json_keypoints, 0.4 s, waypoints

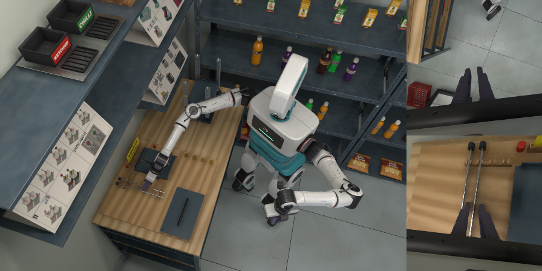R 729 -321 31, 43 -18 -88, -82 -49 -30, 22. L 442 331 325, -2 0 -100, -85 53 2, 16. Base. Camera 986 489 1727, -36 -42 -83, -75 66 -1
{"right": {"points": [677.1, -299.6, 136.7, 746.2, -310.5, 37.0, 712.2, -330.9, 24.4]}, "left": {"points": [445.3, 330.9, 444.9, 427.3, 340.5, 325.3, 457.6, 321.7, 324.6]}, "base": [0.0, 0.0, 0.000]}

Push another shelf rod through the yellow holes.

{"right": {"points": [677.5, -300.6, 136.9, 737.5, -317.3, 33.8, 721.1, -326.9, 27.8]}, "left": {"points": [445.4, 330.9, 444.9, 427.1, 340.6, 325.3, 458.0, 321.5, 324.5]}}
